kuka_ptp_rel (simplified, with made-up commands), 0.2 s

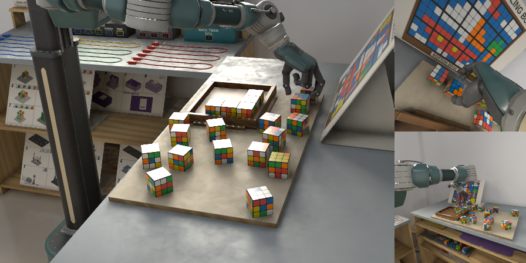R joints 89 22 -105 79 55 -59 73, 678 -21 68, 0 0 -100, 100 -3 0, 51, tips 14 14 125, 24 80 126, 7 80 125, -10 40 66, -22 39 59. Torso joints 641. Base. Camera 942 -1360 657, -35 82 -46, 93 36 -6

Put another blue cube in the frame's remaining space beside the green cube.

PTP_REL {A1 -0.70, A2 -0.06, A3 0.03, A4 -0.26, A5 -0.67, A6 0.31, A7 0.22}
GRIP(50.4)
SET_thumb({thumb_x 0.5, thumb_y 1.7, thumb_z 0.0})
SET_index({index_x -0.5, index_y -1.6, index_z 0.0})
SET_middle({middle_x 0.0, middle_y -1.5, middle_z 0.0})
SET_torso({t1 -1.4})
